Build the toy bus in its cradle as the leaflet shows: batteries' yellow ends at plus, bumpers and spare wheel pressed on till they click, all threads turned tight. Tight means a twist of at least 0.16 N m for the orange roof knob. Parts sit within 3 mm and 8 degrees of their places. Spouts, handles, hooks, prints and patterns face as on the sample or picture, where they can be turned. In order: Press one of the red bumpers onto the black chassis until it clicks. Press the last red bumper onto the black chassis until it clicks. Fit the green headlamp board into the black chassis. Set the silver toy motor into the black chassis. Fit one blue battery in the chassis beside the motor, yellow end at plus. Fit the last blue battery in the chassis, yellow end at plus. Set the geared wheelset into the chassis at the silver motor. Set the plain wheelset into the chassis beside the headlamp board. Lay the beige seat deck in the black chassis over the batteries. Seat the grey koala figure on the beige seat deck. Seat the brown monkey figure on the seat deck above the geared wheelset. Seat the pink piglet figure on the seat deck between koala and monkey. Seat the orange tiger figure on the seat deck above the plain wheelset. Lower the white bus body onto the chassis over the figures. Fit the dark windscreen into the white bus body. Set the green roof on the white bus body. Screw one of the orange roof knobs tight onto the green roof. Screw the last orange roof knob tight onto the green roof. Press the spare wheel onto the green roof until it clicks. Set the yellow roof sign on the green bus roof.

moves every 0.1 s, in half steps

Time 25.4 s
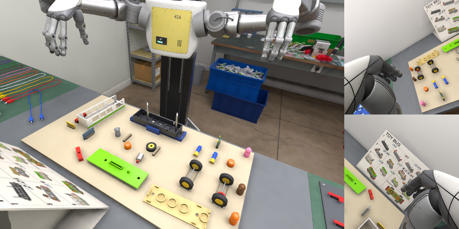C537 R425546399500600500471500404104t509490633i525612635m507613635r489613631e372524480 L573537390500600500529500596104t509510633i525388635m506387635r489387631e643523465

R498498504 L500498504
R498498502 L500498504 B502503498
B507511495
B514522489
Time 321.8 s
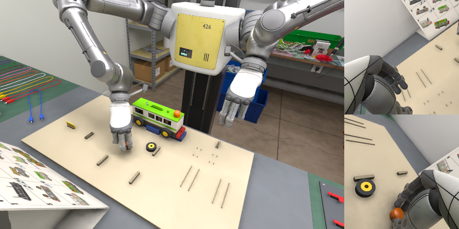C537 R468617364500600499515499401020t515530634i526566636m507567635r489544571e413514437 L548580359500600500546500589033t514474634i526425635m507425635r489456571e632481383

Rt500499500i500499499m500495500
Rm500495500
Rt500505499i499497499m500499499
Rt501514497i499493499m500497498r500500498
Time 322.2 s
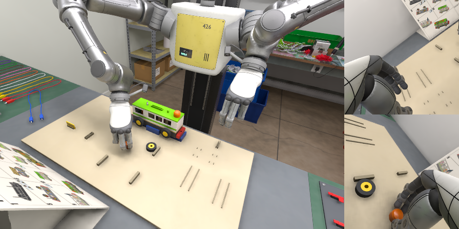C537 R468617364500600499515499401019t515529634i526564635m507563636r489544571e413514437 L548580359500600500546500589033t514474634i526425635m507425635r489456571e632481383

Rt502515497m500497498r500500497
Rt501511497r500500497
Rt501512497i499493498m499495498r500500497
Rt501514496i498492497m499494497r500500497
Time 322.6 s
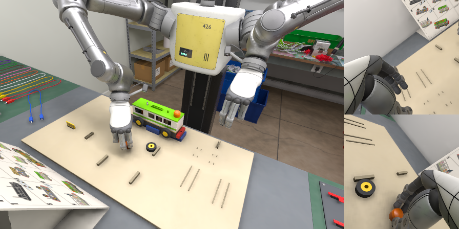C537 R468617364500600499515499401016t515532634i526563636m507564635r489544568e413514437 L548580359500600500546500589033t514474634i526425635m507425635r489456571e632481383

Rt501516496i498491497m500493497r500500497
R500496502t502519494i498490496m500492496r500500497
R500476504t502520494i498490496r500501497
R500452508t502521494i498489496m499491497r500501497
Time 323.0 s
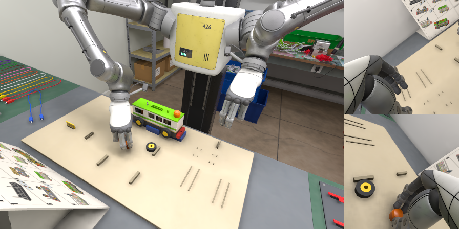C537 R468615364500600499515499401014t516532634i526562635m507563635r489544564e413513438 L547580359500600500546500589033t514474634i526425635m507425635r489456571e632481383

R507426522500496500500t502521494r500501497
R516410539500490500500t502520494m500491496r500501498e498430536
R526414563500482500500t502520494i498488496e495430546
R533426582502476500500t501520494r499502499e489440553
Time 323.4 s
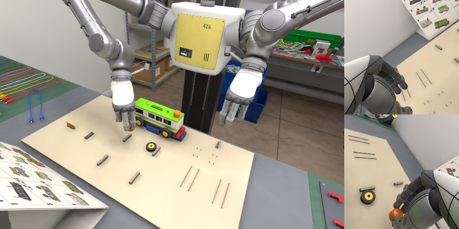C537 R470600370500600498520499402014t516533634i526563636m507563636r489545561e412499446 L548580359500600500546500589033t514474634i526425635m507425635r489456571e632481383

R538434594502474500500t501520494e487450557
R538440596502472498500t502520494e489456557
R538454594504474498500t502520494
R535470584504476500500t502520494 L498498502
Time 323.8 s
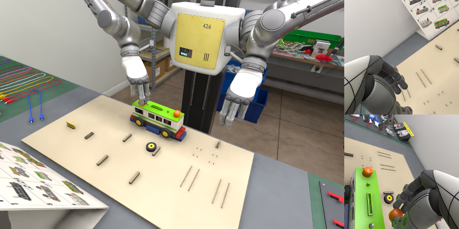C537 R478586389500600499538499408014t516533634i527562636m507563635r488547560e410489458 L548580359500600500546500589033t514474634i526425635m507425635r489456571e632480382

R524498557502484500500t502520494
R512524527502492498500t502520494
R503524510t502520494
Rt502520493
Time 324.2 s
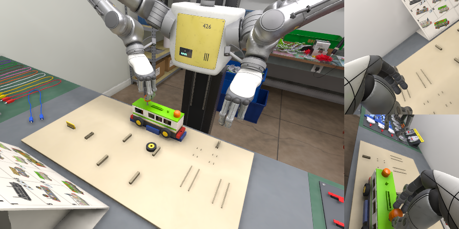C537 R482588399501600500547500412014t516533634i527562636m507563635r488547560e408490460 L547580359500600500546500589033t514474634i526425635m507425635r489456571e632480382

Rt502520493
R502498504t502520493
Rt502520494
Rt502520494
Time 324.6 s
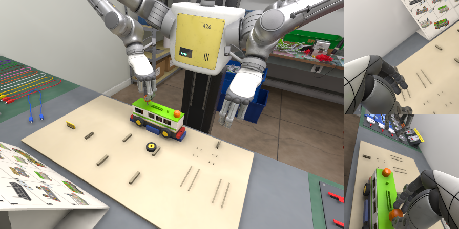C537 R482588399501600500547500412014t516533634i527562636m507563635r488547560e408490460 L547580359500600500546500589033t514474634i526425635m507425635r489456571e632480382

R500500502t502520494
R500502502t502520494i497488495
Rt502520493
Rt502520493
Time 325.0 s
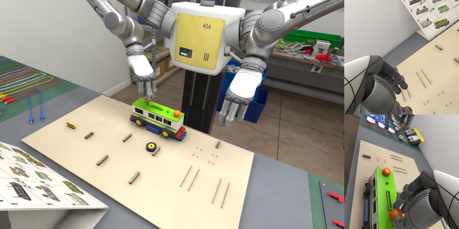C537 R482588399501600500547500412014t516532634i527562636m507563635r488547560e408490459 L547580359500600500546500589033t514474634i526425635m507425635r489456571e632480382

Rt502521493
Rt502521493
R500500504498500500500t502520494
R500502502t503520493
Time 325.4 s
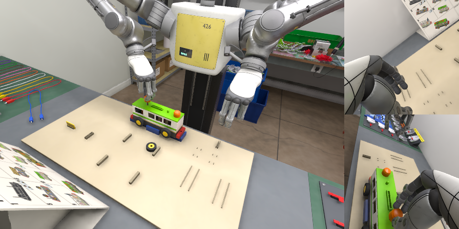C537 R482588399501600500547499412014t516532634i527562635m507563635r488547560e408490459 L547580359500600500546500589033t514474634i526425635m507425635r489456571e632480382

R500506502496500500500t503520493m499492496
R500508502t503520494
R500508502
R500508502
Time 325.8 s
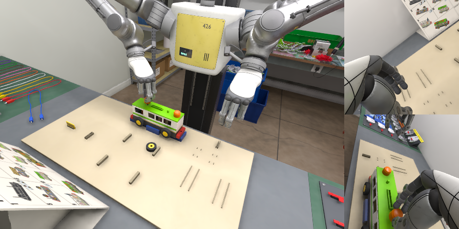C537 R482590399501600498548498412014t516532634i527561635m507563635r488547560e407492459 L547580359500600500546500589033t514474634i526425635m507425635r489456571e632480382

R500510504
R502510504
R500508502
hold
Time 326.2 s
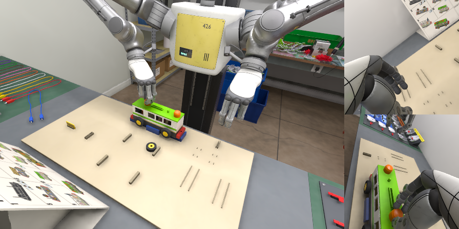C537 R482592399501600498548498412014t515532634i527561635m507563635r488547560e407494458 L547580359500600500546500589033t514474634i526425635m507425635r489456571e632480382

Rt503521493m500493497
hold
hold
hold
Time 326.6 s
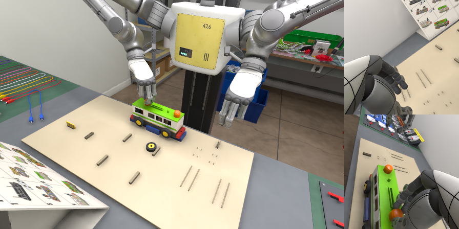C537 R482592399501600498548498412014t516532634i527561635m507563635r488547560e407494458 L547580359500600500546500589033t514474634i526425635m507425635r489456571e632480382

hold
hold
hold
hold
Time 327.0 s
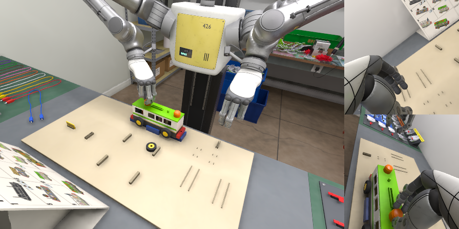C537 R482592399501600498548498412014t516532634i527561635m507563635r488547560e407494458 L547580359500600500546500589033t514474634i526425635m507425635r489456571e632480382

hold
hold
R500502504502520500500t503521494i496488495
R500502504502544500500
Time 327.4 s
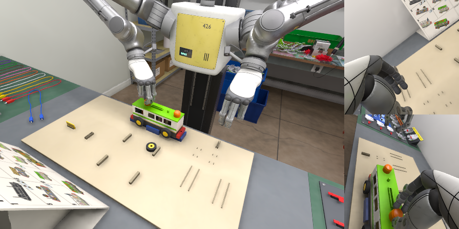C537 R482592399501600498542498409014t516532634i526561635m507563635r488547560e407495457 L547580359500600500546500589033t514474634i526425635m507425635r489456571e632480382

R500504504500574500500e513522455
R498502502500596500500
R498502502500606500500
R500502504500610502500e578516397
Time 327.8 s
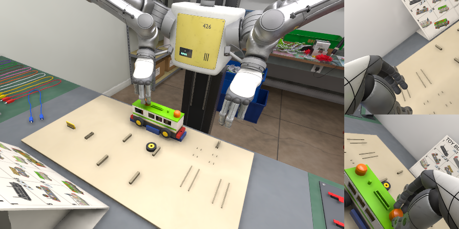C537 R482592399501600499479499402014t516532634i525562635m507563635r488547560e413499444 L547580359500600500546500589033t514474634i526425635m507425635r489456571e632480382

R500502504500610502500
R500502504500610502500
R498502506500608502500e574530429
R498504506502608502500e571506446
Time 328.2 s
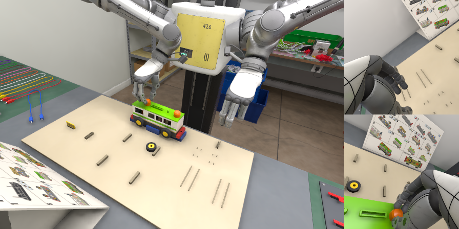C537 R482592399500600499420499440014t516533634i525562635m507563635r488547560e429504427 L547580359500600500546500589033t514474634i526425635m507425635r489456571e632480382

R498504506502608502500e568490460
R500502506500610502500e550496471
R500502506500610500500e533502482
R500502506502610500500e517506489
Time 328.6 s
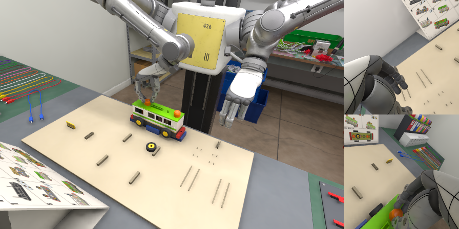C537 R481592400498600500404499527014t516532634i525562635m507563635r488547560e440502421 L547580359500600500546500589033t514474634i526425635m507425635r489456571e631480382

R500502506502608500500
R500504504500608500500
R500504504500610498500
R500504504500610498500e453532517
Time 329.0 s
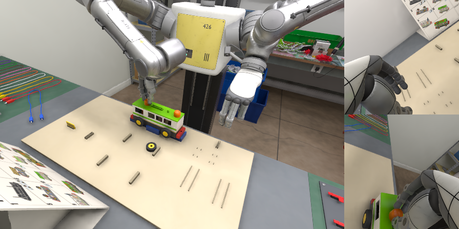C537 R482592400499600501453498588014t516533634i525562635m507563635r488547560e436507421 L547580359500600500546500589033t514474634i526425635m507425635r489456571e632480382

R502502504500608498500
R502502504500608498500
R502504502500610498500t503520493
R502504502500610498500t503520493
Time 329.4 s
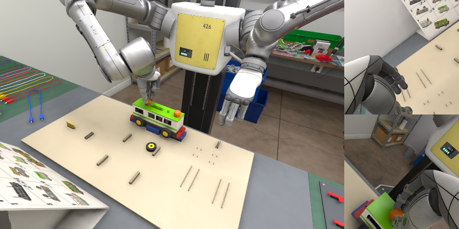C537 R482592400500600501522499598014t516532634i525562635m507563635r488547560e423511429 L547580359500600500546500589033t514474634i526425635m507425635r489456571e632480382

R502502502500610498500t503521493m499493497
R502502502500610498500t503521493
R500502500500610498500t503521494
R500502500500610498500t503521494m500494498
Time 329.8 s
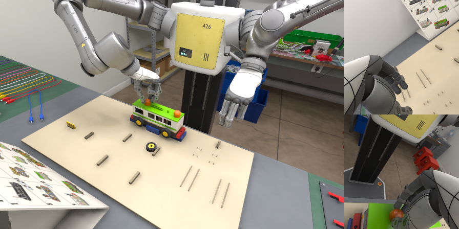C537 R482592400500600501586499551014t515532634i525561635m506563635r488547560e408511444 L547580359500600500546500589033t514474634i526425635m507425635r489456571e632480382

R500502500500610498500t503521494
R500502500498606498500t503521494
R500502500498584498500t503521493
R500502502498558498500t502521493
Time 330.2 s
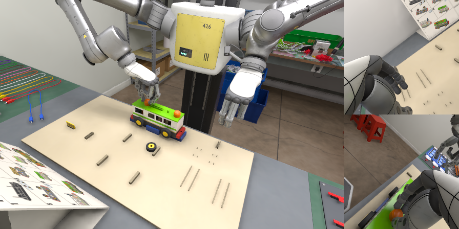C537 R482592399501600499595499469014t515532634i525561635m507563635r488547560e403502457 L547580359500600500546500589033t514474634i526425635m507425635r489456571e632480382

R500502502500530498500t502521493
Rt502521493
R500502502500502500500t502521493
Rt502521493
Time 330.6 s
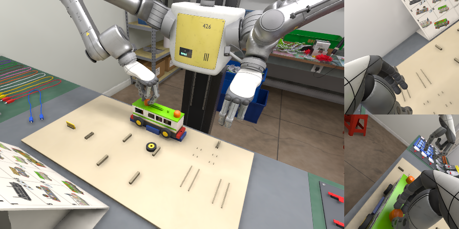C537 R482592399502600499590498457014t516532634i525562635m507563635r488547560e404499458 L547580359500600500546500589033t514474634i526425635m507425635r489456571e632480382

Rt502521493
Rt502521493
Rt502521493
Rt502521493
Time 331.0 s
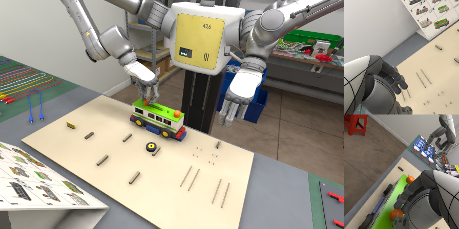C537 R482592399502600499590498457014t516532634i525562635m507563635r488547560e404499458 L547580359500600500546500589033t514474634i526425635m507425635r489456571e632480382

Rt501518495i498490497
R498500504t501508498i499496498m500498499
R496500504500500504500t500499500i500500499m500501500
R496498504i500500499
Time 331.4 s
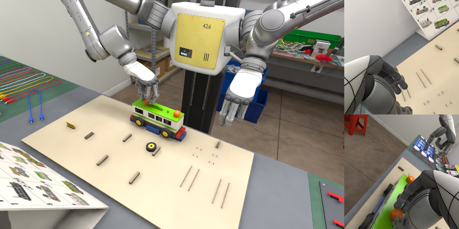C537 R482592399501600499590499457016t515532634i525563635m507564636r488547560e405498458 L547580359500600500546500589033t514474634i526425635m507425635r489456571e632480382

R498496504t500499500i499500500
R498492504500484500500t500499500i499500500m500501500
R498488504500462500500t500497500i500501500m500502500
R498488502500434500500t499494500i500507500m500507499r500499502
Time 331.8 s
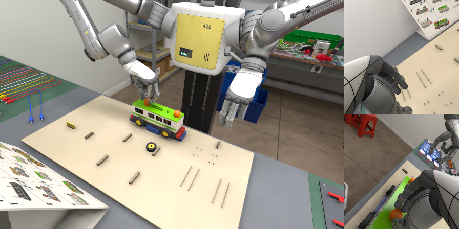C537 R482591400500600499595500469019t515530634i525564635m507566636r488547560e404500458 L547580359500600500546500589033t514474634i526425635m507425635r489456571e632480382

R500488500500408500500t499494500i501510500m500510499r501498506
R502492500502396500500t499497500m500508500r501497507e528544428
R502496500502392500500r500498507e545528417
R502498500500392500500t500501500r500499505
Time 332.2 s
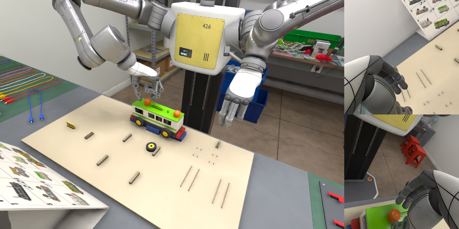C537 R481589399500600499595500532033t514525634i526574635m507575635r489544567e408509446 L547580359500600500546500589033t514474634i526425635m507425635r489456571e632480382

R502498502500392502500i500501500
R502498502500392502500t500501500r500500502
R502498502500390502500
R502500502500390502500e576490437
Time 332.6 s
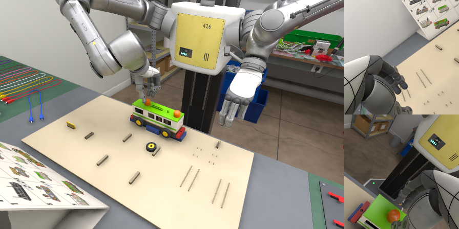C537 R482589399502600499532500595033t514526634i526575635m507575635r489544571e421512430 L547580359500600500546500589033t514474634i526425635m507425635r489456571e632480382

R502498502500392504500
R502498502500392504500 L500498504
R500498504498392502500
R500498504498392502500e547472481
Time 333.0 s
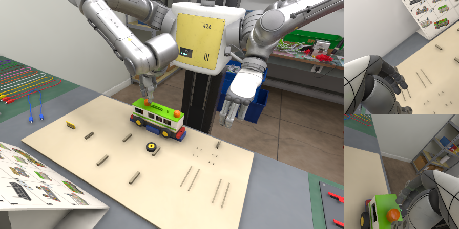C537 R482589399501600500454500589033t515526634i526575635m507575635r489544571e434508422 L548580359500600500546500589033t514474634i526425635m507425635r489456571e632480382

R500498504498390502500
R500500502500390502500
R500498502500390502500e516464505
R498498504498392500500
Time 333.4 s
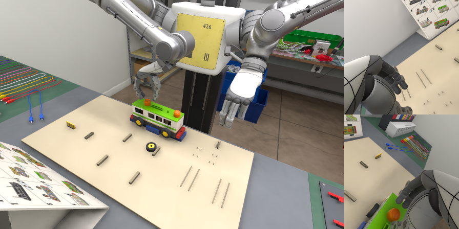C537 R482589399501600501404500527033t515526634i526575635m507575635r489544571e439501422 L548580359500600500546500589033t514474634i526425635m507425635r489456571e632480382

R498498504498392500500
R500498504498392500500
R500498502498394500500e462468540
R498498504498394500500
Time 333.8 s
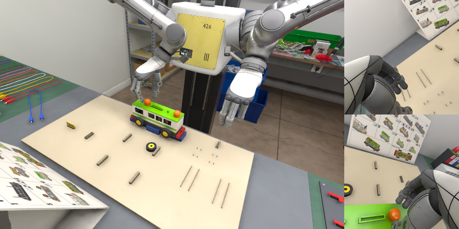C537 R482589399500600501415500448033t515526634i526575635m507575635r489544571e434494428 L547580359500600500546500589033t514474634i526425635m507425635r489456571e632480382

R498498504500392500500
R498500504500392498500e419492581
R498502504500392498500
R498504504500392498500
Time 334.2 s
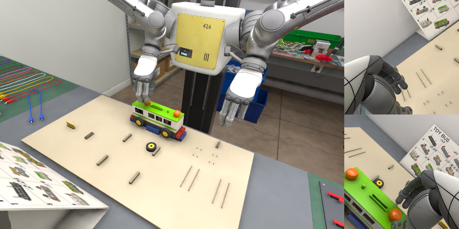C537 R482590400499600501479501402033t515526634i526575635m507575635r489544571e418491444 L547580359500600500546500589033t514474634i526425635m507425635r489456571e632480382

R498508504500394498500e439500582
R498510502498414496500e467492556
R500510500498438496500e488490527
R500506500500466496500
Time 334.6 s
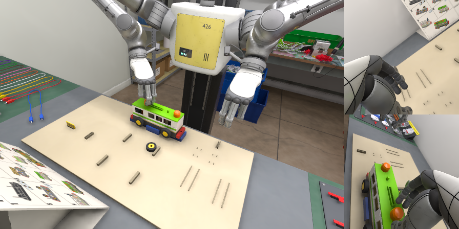C537 R482592400498600499543500410033t515526634i526575635m507575635r489544571e410490456 L547580359500600500546500589033t514474634i526425635m507425635r489456571e632481382

hold
hold
R500498502500500498500
hold
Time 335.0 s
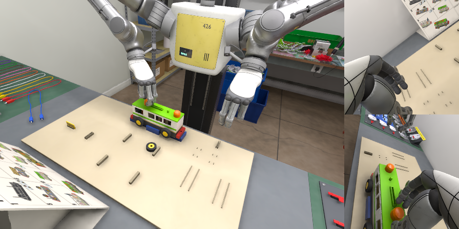C537 R482592400500600500548500412033t515526634i526575635m507575635r489544571e410490456 L547580359500600500546500589033t514474634i526425635m507425635r489456571e632480382

hold
R500500502t500501500m500499500
Rt501505500i500496500m500495500
hold
Rt501505500i500496500m500495500
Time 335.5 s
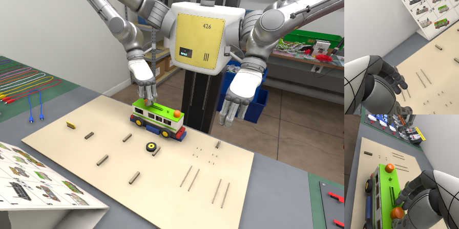C537 R482592400500600500548500412025t515530634i526572635m507571635r489544571e410490456 L547580359500600500546500589033t514474634i526425635m507425635r489456571e632480382

Rt501504500i500496500m500495500
R500500502500504500500t501504500i500496500m500495500
R500500504500520500500t501504500i500495500m500494500
R500500504502542500500t500499500i500495500m500500499
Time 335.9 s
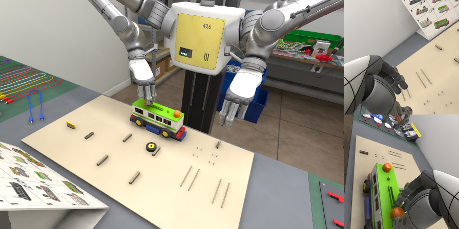C537 R482592400500600500538500408018t516533635i526567636m507567636r489544571e410491456 L547580359500600500546500589033t514474634i526425635m507425635r489456571e632480382

R500500504500572500500i500495500m500500499
R500502504500596502500t501506498i499498499m500495498e538522428
R500500502500608502500t501514496i499495497m500491497r500500497
R502500502500610502500t502521494i498491497m499488496e578512403
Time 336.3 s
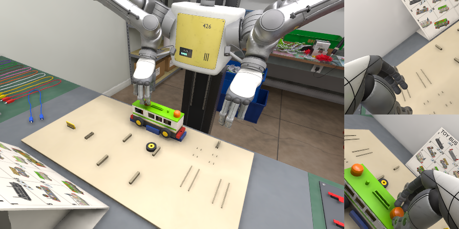C537 R482593399501600501469501405016t516534634i526566635m507567635r489544570e416496444 L547580359500600500546500589033t514474634i526425635m507425635r489456571e632480382

R502500502500610502500t502520494i498490497r500500497
R500500502500608504500t502519494i498491497m499489496r500500497
R500502504500608504500t501519494r500500497
R500502504500610502500t501519494m500489495r500500497e557532444
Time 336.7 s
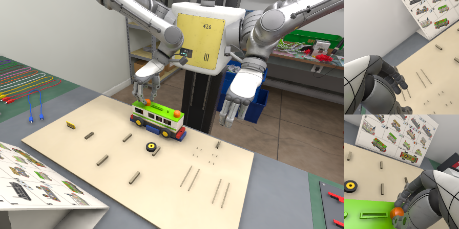C537 R482593399501600500409500458015t516535634i525566635m506566636r489544566e431500427 L548580359500600500546500589033t514474634i526425635m507425635r489456571e632481382

R500504504500608502500t501519494r500501497e545528457
R500504504500608500500t501518494r500501497e540512471
R500504502500610500500t501519493r500501497
R498504502502610500500t501518494e505532486
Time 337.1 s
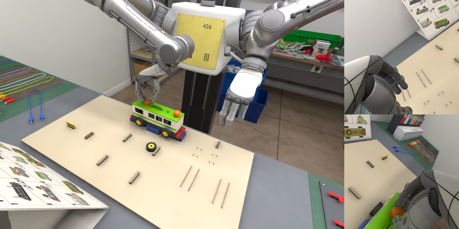C537 R482593399500600500407500537015t516535634i525566635m506566636r489545562e439504420 L548580359500600500546500589033t514474634i526425635m507425635r489456571e632480382

R498504502502608500500t500518494r500501498
R498504502500608500500t500518494
R498504504500608498500t500518494r500502499
R500502504500608498500t500518494
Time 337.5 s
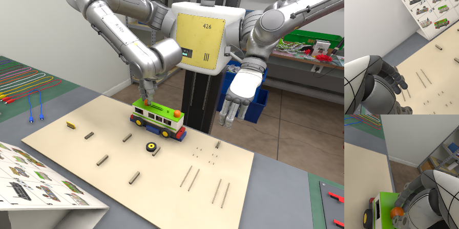C537 R482593399500600500462500593015t516535634i525566635m506566635r489547560e434511421 L547580359500600500546500589033t514474634i526425635m507425635r489456571e632480382

R498502502500610500500t500518494e446526529
R498504502500610500500t500518494
R500504504500608498500t500519494e431528548
R498502504500610498500t500519494
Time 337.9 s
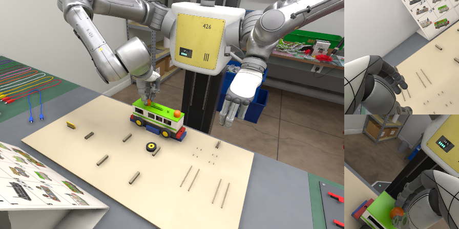C537 R482593399499600500542500591015t516535634i525566635m506566635r489547560e421515429 L547580359499600500546500589033t514474634i526425635m507425635r489456571e632481382

R498502504500610498500t500519494
R498504504500610498500t499519494i499492498
R498504504498610498500t499519494
R498502504498610498500t499519494
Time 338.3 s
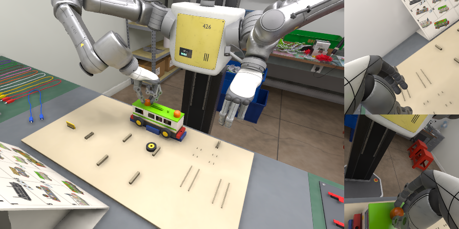C537 R482593399499600499595501532015t516535634i526565635m506566635r489547560e407515445 L547580359500600500546500589033t514474634i526425635m507425635r489456571e632481383

R498504504500610498500t499519493
R500502504500604498500t499519493
R500502504500584498500t499519493
R500502504500560498500t499519494
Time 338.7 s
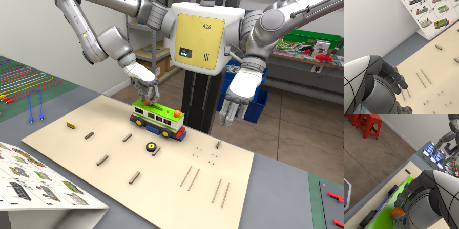C537 R482593399500600500595500469015t516535634i526565635m506566635r489547560e402506458 L547580359500600500546500589033t514474634i526425635m507425635r489456571e632481382

R500502502500530498500t499519494
R500502502498510500500t499519494
Rt499519494
R500502504500500500500t498519494
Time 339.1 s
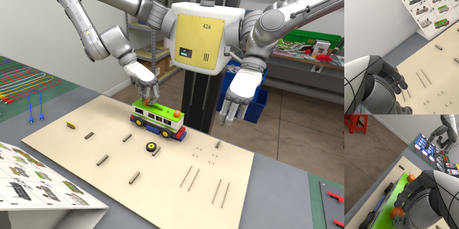C537 R482593399500600499590500457015t516535634i526565635m506566635r489547560e403502459 L547580359500600500546500589033t514474634i526425635m507425635r489456571e632481382

Rt498519494
Rt498519494
Rt498519493
Rt498516495i499494498m500491496
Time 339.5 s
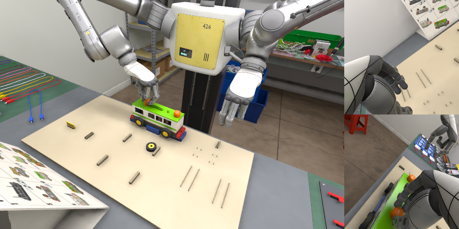C537 R482593399500600500590500457015t516535634i526565635m506566635r489547560e403502459 L547580359500600500546500589033t514474634i526425635m507425635r489456571e632481382

Rt499507498i499497499m500496498
R500500502t500499500i500501500m500501500
hold
R500496502t500499500i500501500m500501500
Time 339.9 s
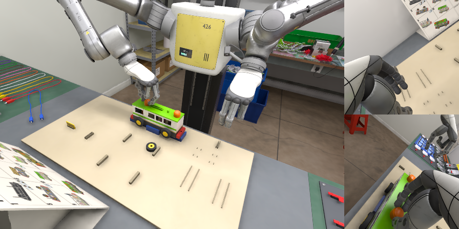C537 R482593399500600500590500457018t516533634i526567635m506567635r489547560e403502459 L547580359500600500546500589033t514474634i526425635m507425635r489456571e632481382

R500490502500484500500i500501500m500501500
R500484502500462500500t500498500i500502500m500502500
R498486502500434500500t499495500i500506500m500506500r500499502
R498488502500408500500t499494500i500507500m500507500r500497506e509550451
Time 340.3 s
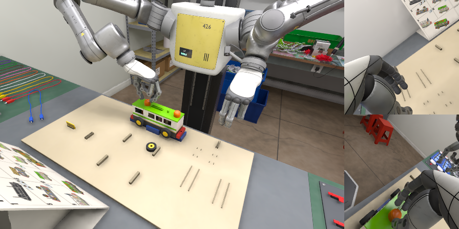C537 R481590400500600500600500492025t515529634i526571635m506571635r489546561e401508457 L547580359500600500546500589033t514474634i526425635m507425635r489456571e632481383

R500492500500396500500r500497507
R502496500500392500500m501502500r500498507
R504500502500392500500r500499505
R504498502500392502500
